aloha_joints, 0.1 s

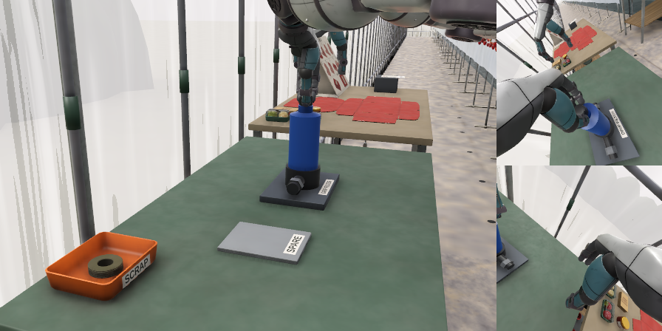R joints 120 58 -75 109 68 -74 42, 779 -245 1026, 0 0 -100, 99 17 0, 94, tips 22 0 153, 30 115 155, 5 115 155. L joints 132 40 -97 92 121 -60 -41, 762 56 993, -1 0 -100, -7 100 0, 25, tips 26 -34 153, 33 -81 154, 8 -78 154. Torso joints 353. Base. Camera 556 1124 1171, 29 -91 -31, -95 -31 1
[2.306, 0.701, -1.685, 1.599, 2.106, -1.051, -0.716, 0.21, 0.026, -0.034, 0.153, 0.033, -0.081, 0.154, 0.008, -0.078, 0.154, 2.099, 1.011, -1.317, 1.902, 1.195, -1.298, 0.733, 0.79, 0.022, 0.000, 0.153, 0.030, 0.115, 0.155, 0.005, 0.115, 0.155, 0.353, 0.000, 0.000, 0.000]

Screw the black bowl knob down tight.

[2.308, 0.700, -1.686, 1.601, 2.106, -1.050, -0.711, 0.24, 0.027, -0.032, 0.152, 0.033, -0.086, 0.154, 0.008, -0.083, 0.154, 2.099, 1.012, -1.316, 1.903, 1.195, -1.298, 0.733, 0.79, 0.022, 0.000, 0.153, 0.030, 0.115, 0.155, 0.006, 0.116, 0.155, 0.353, 0.000, 0.000, 0.000]
